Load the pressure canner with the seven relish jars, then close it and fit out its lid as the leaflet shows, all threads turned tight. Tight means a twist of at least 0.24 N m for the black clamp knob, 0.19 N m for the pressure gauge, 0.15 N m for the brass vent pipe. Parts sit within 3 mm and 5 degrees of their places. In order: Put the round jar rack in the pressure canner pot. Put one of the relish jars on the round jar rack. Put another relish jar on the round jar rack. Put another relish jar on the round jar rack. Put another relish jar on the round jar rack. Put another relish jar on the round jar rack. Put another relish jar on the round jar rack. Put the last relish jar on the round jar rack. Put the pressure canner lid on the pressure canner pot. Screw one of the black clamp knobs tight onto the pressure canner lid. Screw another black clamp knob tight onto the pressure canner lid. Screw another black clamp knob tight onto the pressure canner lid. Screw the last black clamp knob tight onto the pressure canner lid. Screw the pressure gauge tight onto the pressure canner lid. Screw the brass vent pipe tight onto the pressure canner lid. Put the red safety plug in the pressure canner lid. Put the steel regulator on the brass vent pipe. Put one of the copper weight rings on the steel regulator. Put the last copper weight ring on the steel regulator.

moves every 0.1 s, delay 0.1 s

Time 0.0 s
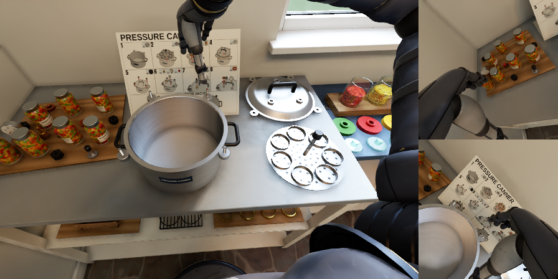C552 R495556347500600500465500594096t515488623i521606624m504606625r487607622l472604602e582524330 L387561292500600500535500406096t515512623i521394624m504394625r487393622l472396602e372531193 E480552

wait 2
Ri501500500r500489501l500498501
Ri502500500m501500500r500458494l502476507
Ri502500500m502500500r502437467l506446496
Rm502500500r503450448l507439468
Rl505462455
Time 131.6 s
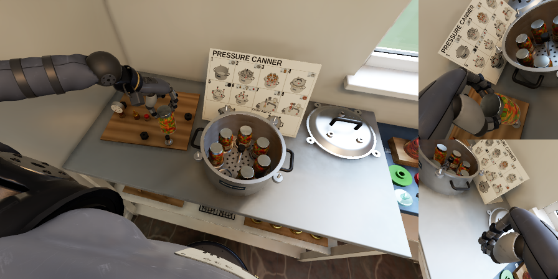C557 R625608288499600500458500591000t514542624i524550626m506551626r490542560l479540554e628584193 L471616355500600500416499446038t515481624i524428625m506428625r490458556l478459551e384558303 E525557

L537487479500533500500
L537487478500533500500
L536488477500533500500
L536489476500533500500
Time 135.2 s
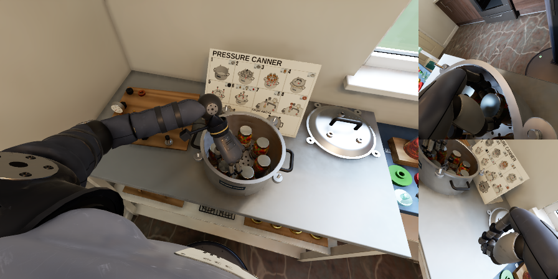C557 R625609288499600500458500591000t514542623i524550626m506551626r490542560l479540554e627584193 L516652325499600500435500576039t515482624i524428625m505427625r490457556l478459551e430602319 E525557

Rt500503499 Lt500503500i500497500m500497500
Rm500497499 Lt500503500i500496500m500496500
Lt500508500i500491500m501492500r500502504l501502502
L499500500500500501500t500505500m501493500r500501504l501503503
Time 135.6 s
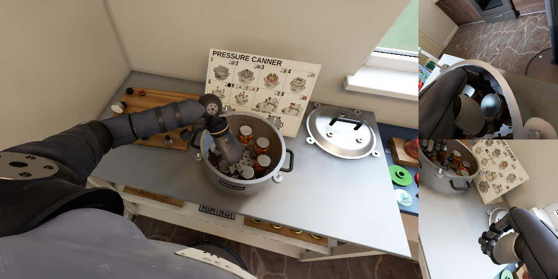C557 R625609288499600500458500591000t514542623i524550626m506550626r490542560l479540554e627584193 L516652325499600500435500576051t515487625i524422625m505421625r490458557l478459552e430602320 E525557

Lr500502507l501502505
L500500500i499498500r500500504l500500504
Lr500500504l500500503
Lt500499500r500500502
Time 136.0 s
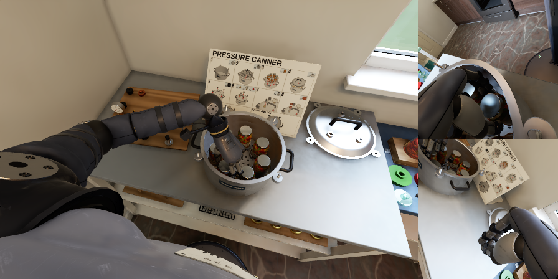C557 R625609288499600500458500591000t514542623i524550626m506550626r490542560l479540554e627584193 L516652325498600500435499576058t515490624i523417625m506417625r490459563l478461557e431602320 E525557

Lr500500502l501500502
Lr500500502
hold
L500498500r500501501l500500501
L500489500
L501479501500499500500
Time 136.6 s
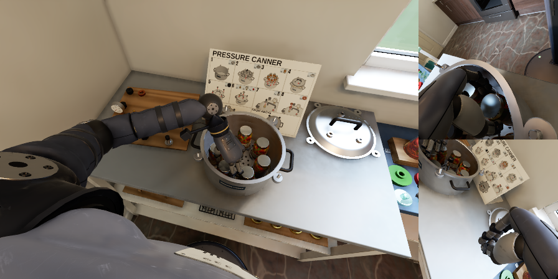C557 R625609288499600500458500591000t514542623i524550626m506550626r490542560l479540554e627584193 L516652325498600500435499576058t515490624i523417625m506417625r490459566l479461559e431602320 E525557

L504476502500492500500
L507478504500484500500
L511487508500476500500
L514496510500471500500
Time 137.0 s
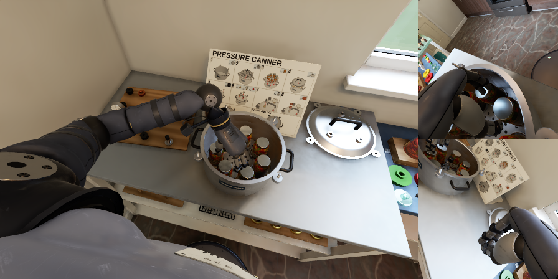C557 R625609288499600500458500591000t514542623i524550626m506550626r490542560l479540554e627584193 L519642328498600500421499561058t515490624i523417625m506417625r490460566l479461560e429600321 E525557

L516501510500468499500
L516501510500466499500
L516501510500466500500
L516500511501466500500
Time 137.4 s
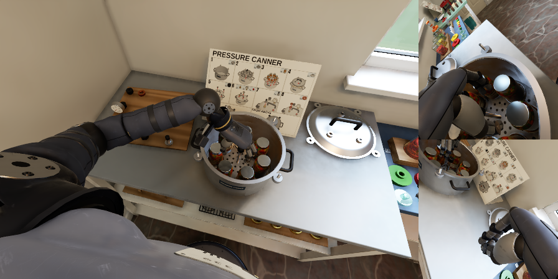C557 R625609288499600500458500591000t514542623i524550626m506550626r490542560l479540554e628584193 L526642332499600499401499517058t515490624i523417625m506417625r490460566l479461560e428603317 E525557

L516501511501466500500
L516501510500466499500
L516501510500466500500
L517500511501466500500
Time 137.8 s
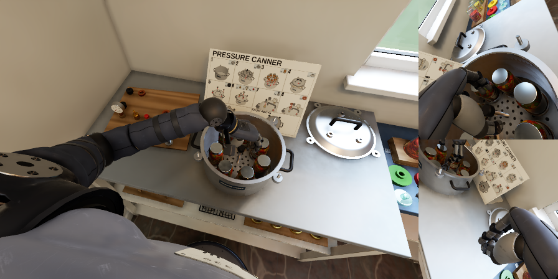C557 R625609288499600500458500591000t514542623i524550626m506550626r490542560l479540554e627584193 L532643336500600499404500473058t515490624i523417625m506417625r490460566l479461560e431608314 E525557

L517501511501466500500
L516501510500466500500
L516501510500466501500
L516501511501466501500
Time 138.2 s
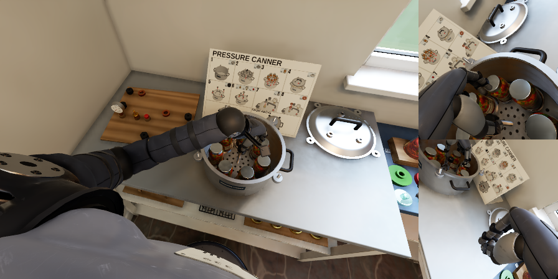C557 R625609288499600500458500591000t514542623i524550626m506550626r490542560l479540554e628584193 L539643341501600499428500431058t515490624i523417625m506417625r490460566l479461560e443616308 E525557

L516502511501466501500
L516502511500466501500
L516501510500466501500
L515500510501468501500
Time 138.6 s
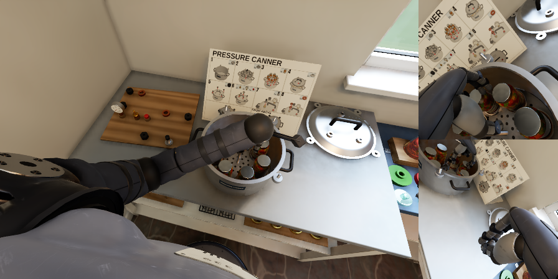C557 R625609288499600500458500591000t514542623i524550626m506550626r490542560l479540554e627584193 L547643346501600499476499403058t515490624i523417625m506417625r490460566l479461560e466620302 E525557

L513500508501472501500e538494496
L511501507500478501500e529491503
L507503505500485500500e518491506
L504504503500491500500e509493506
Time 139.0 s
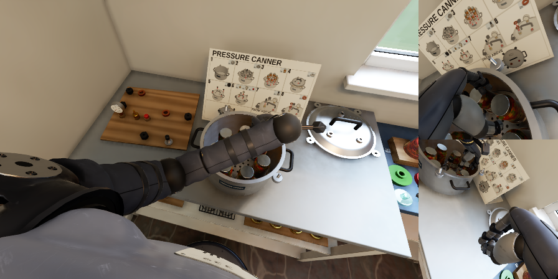C557 R625609288499600500458500591000t514542623i524550626m506550626r490542560l479540554e627584193 L551644349500600500509500400058t515490624i523417625m506417625r490460566l479461560e478616302 E525557

Rt500502499m500498498 L501503501500495500500
hold
Rm500498499
hold
hold
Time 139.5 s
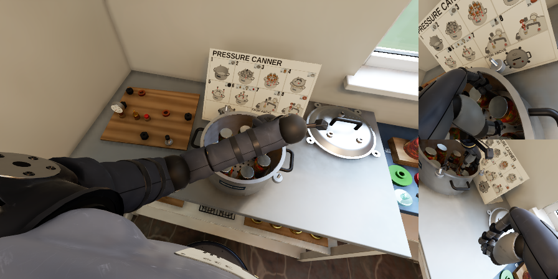C557 R625609288499600500458500591000t514542623i524550626m506551625r490542560l479540554e627584193 L552644350500600500514500401058t515490624i523417625m506417625r490460566l479461560e480616302 E525557

L500508501
L500516502
L499519501
L500516500
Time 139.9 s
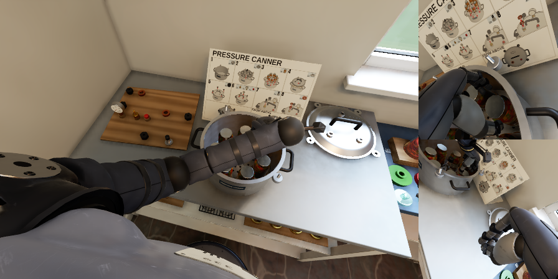C557 R625609288499600500458500591000t514542623i523550626m506550626r490542560l479540554e627584193 L552650350500600500514500401058t515490624i523417625m506417625r490460566l479461560e479616301 E525557

L500510500
hold
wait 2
Lt500495500i500505500m500505500
Rt500503500
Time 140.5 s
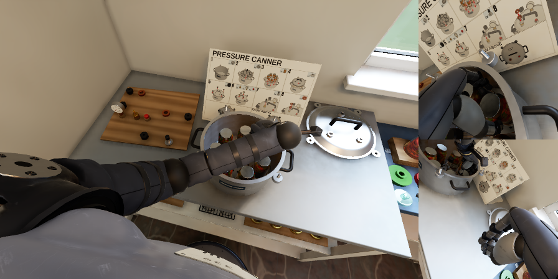C557 R625609288499600500458500591000t514542623i523550626m506550626r490542560l479540554e627584193 L552652350500600500514500401058t515490624i523417625m506417625r490460566l479461560e479617301 E525557

Li500505500m500505500
Lt500496500i500505500m500505500
Lt500496500i500505500m500505500
Lt500496500i500505500m500505500
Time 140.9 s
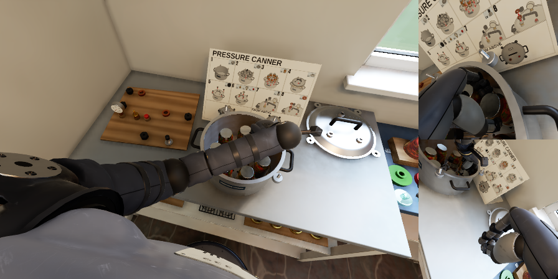C557 R625609288499600500458500591000t514542624i524550626m506551626r490542560l479540554e627584193 L552652350500600500514500401046t515485625i523423625m506423625r490460566l479461560e479617301 E525557

Lt499500500i500505500m500502500
Lt500499500i500501500
Lt501489498i500503499m500505498r500500499l500500499
Lt502479496i499507498m500509497r500500497l501500497
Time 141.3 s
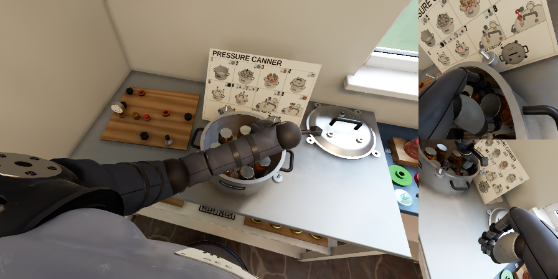C557 R625609288499600500458500591000t514542624i524550626m506551626r490542560l479540554e627584193 L552652350500600500514500401042t515484625i524427626m506426626r490460566l479461560e479617301 E525557

Lt502474494i499511498m500512496
Li499511498r500500497l501499497
L499499500t501479495r500500497l501499497
L499498501t501483497i499508499m500510498
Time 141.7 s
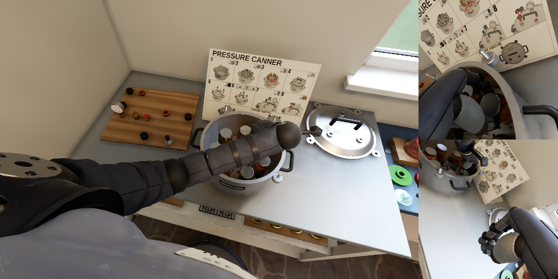C557 R625609288499600500458500591000t514542624i524550626m506551626r490542560l479540554e627584193 L552652350500600500514500401039t516481624i524427625m506427625r490460563l479461556e479617301 E525557

L499497501r500500497l500500498
L499497501l500500498
Lt501480496i499510498m500511497r500499497l500500498
L500498501t501477495i499511498m500512496l500499498
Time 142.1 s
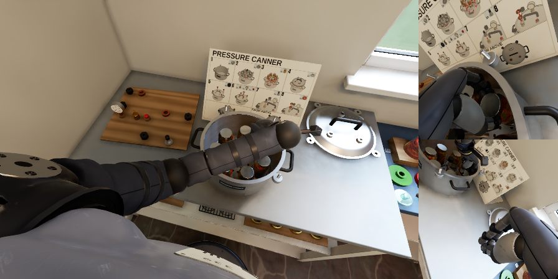C557 R625609288499600500458500591000t514542624i524550626m506551626r490542560l479540554e627584193 L551652350500600500514500401039t516481624i524428626m506427626r490460559l479460553e478617301 E525557

Lt501475493i499512497m500513495r500499498
Lr500499498l500499499
Lt502475494m500513496l500499499
Lr500499499
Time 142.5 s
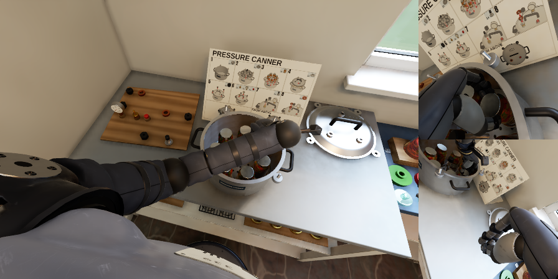C557 R625609288499600500458500591000t514542624i524550626m506551626r490542560l479540554e627584193 L552652351500600500514500401038t515481624i524428625m506427625r490459557l478459551e479617301 E525557

Rm500498499
hold
L500501499
hold
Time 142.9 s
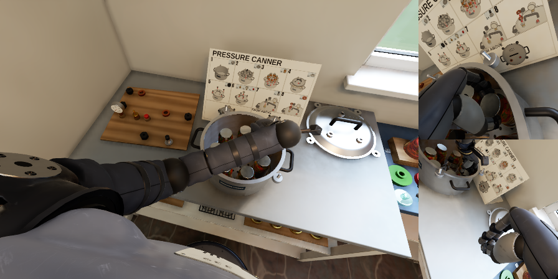C557 R625609288499600500458500591000t514542624i524550626m506551626r490542560l479540554e627584193 L552652351500600500514500401038t515481624i524428625m506427626r490458556l478458551e479617301 E525557

L499501500
Rt500502499 L499500500
Lt502478495i498509498m499511497r499499500
Lt502482496i498507498m500509497
Lm500509497
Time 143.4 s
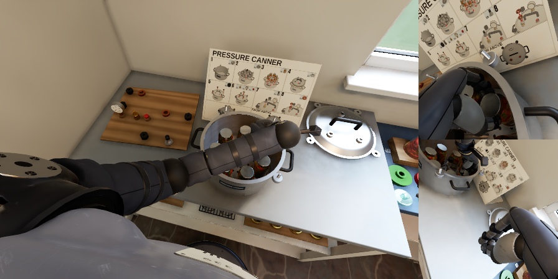C557 R625609288499600500458500591000t514542623i524550626m506551626r490542560l479540554e627584193 L552652351500600500514500401038t516481624i524428625m506427626r490458556l478458551e478617301 E525557

hold
L500500500t500491499i500504500m500505499
Lt499500500i500501500m499500500
Lt499501500i500499500m500499500
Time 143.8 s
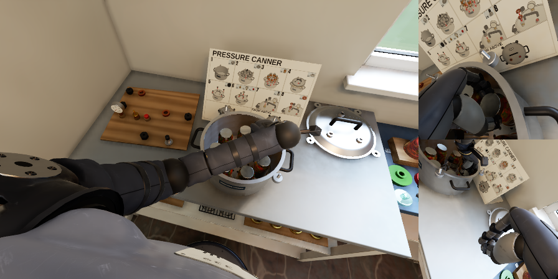C557 R625609288499600500458500591000t514542623i524550626m506551626r490542560l479540554e627584193 L552652350500600500514500401039t517482624i524427625m506427625r490457556l478458551e478617301 E525557

Lt500502500i500497500m500497500
Lt500503500i500496500m500496500
Lt500507500i500492500m500492500r500501502l500501501
Lt499506500i500492500m500493500r500500504l501503503
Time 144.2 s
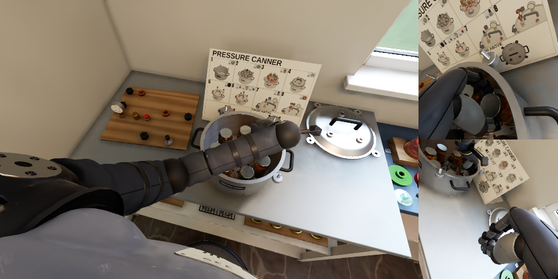C557 R625609288499600500458500591000t514542623i524550626m506551626r490542560l479540554e627584193 L552652351500600500514500401047t516485625i524424625m506423626r490457556l478458551e479617301 E525557

Lr500501503l501502505
Lt499501500r500502506
Ll500500502
Lr500501505l500500502
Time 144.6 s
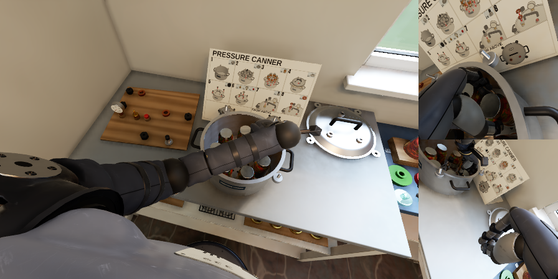C557 R625609288499600500458500591000t514542623i524550626m506551626r490542560l479540554e627584193 L552652351500600500514500401058t515490625i524417625m506417626r490460562l479461556e479617301 E525557

Lr500500502
Lr500500502l501500502
hold
Ll501500502
Rt500501500i500501501
Rt500489502i502512503m500505501r500498504l501499501 Ll500500501
Rt499474503i503532503m500526504r499498528l503495514
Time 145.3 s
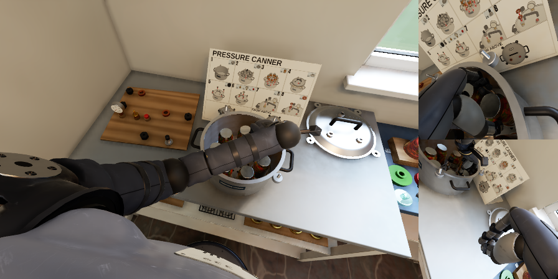C557 R625609288499600500458500591000t514542623i524550626m506551626r490542560l479540554e627584193 L552652351500600500514500401058t515490625i524417625m506417626r490460566l479461559e479617301 E525557

Rt499458501i500546500m500540503r497521554l501503538
Rt501456497i496541496m498546498r495555555l495535551
Ri497523496r498561531l493566532
Ri497513496r500540507l494555510
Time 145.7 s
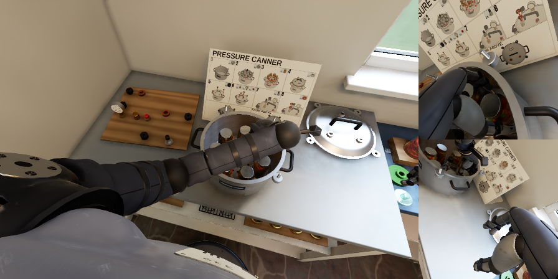C557 R625609288499600500458500591085t514496625i523595627m505597628r487575622l480557604e627584193 L552652351500600500514500401058t515490625i524417625m506417626r490460566l479461559e479617301 E525557

Ri499509497m499506498r501517498l495531495
Rt500499500r500509499l498511495
Rr500507499
L499494500
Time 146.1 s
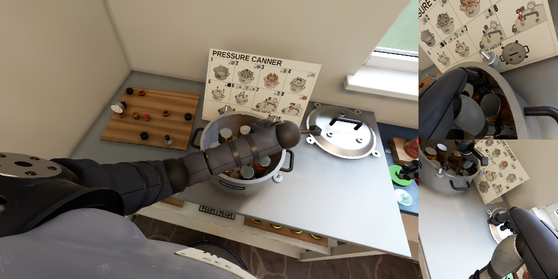C557 R625609288499600500458500591096t515488623i521601626m504606625r487603622l473601604e627584193 L552652351500600500514500401058t515490625i524417625m506417626r490460566l479461559e479617301 E525557

L498484500500501500500
L489478502500504500500
L475477505500509500500e472502512
L459477508500513500500e454503515
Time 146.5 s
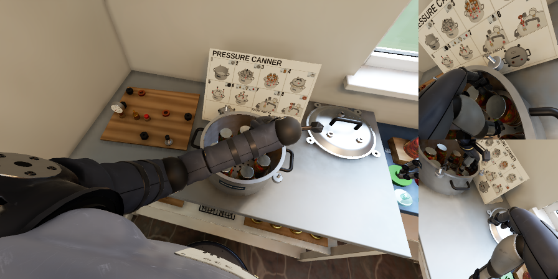C557 R625609288499600500458500591096t515488623i521601626m504607625r487607621l472601604e627584193 L550647351500600500511500401058t515490625i524417625m506417626r490460566l479461559e477617302 E525557

L447477511500517500500e441501514
L441478513500520500500e434497512
L440478514500521500500e431491511
L441479517500521500500e431484510
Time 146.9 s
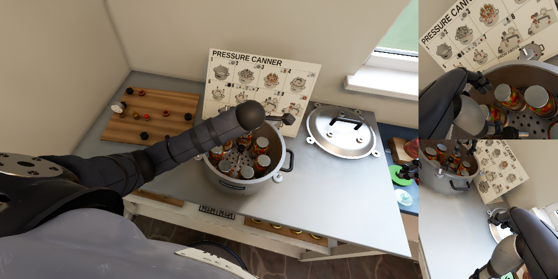C557 R625608288499600500458500591096t515488623i521602626m504607625r487607621l472601604e628584193 L530637355500600500488500401058t515490625i524417625m506417626r490460566l479461559e454617307 E525557

L443480522499521500500
L445482527499521500500
L447485531500521500500
L454488532500519500500
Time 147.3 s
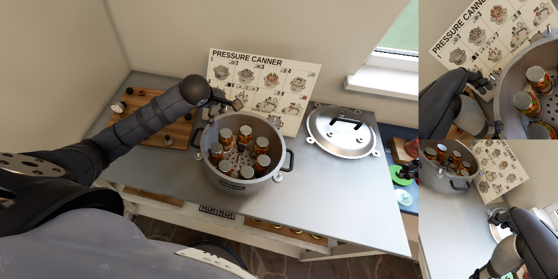C557 R625608288499600500458500591096t515488623i521602626m504607625r487607621l472601604e628584193 L505628364500600500458500409058t515490625i524417625m506417626r490460566l479461559e425608311 E525557

L463491530500516500500
L474493524500512500500
L483496516500508500500
L491498509500504500500
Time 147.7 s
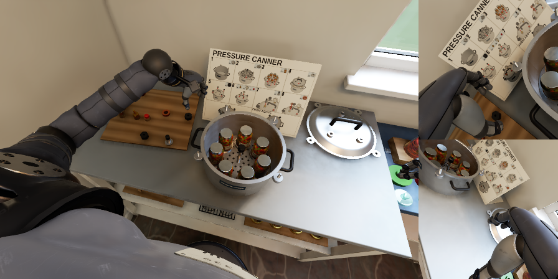C557 R625608288499600500458500591096t515488623i521602626m504607625r487607621l472601604e628584193 L489624376500600500437500422058t515490625i524417625m506417626r490460566l479461559e411597312 E525557

hold
hold
hold
hold
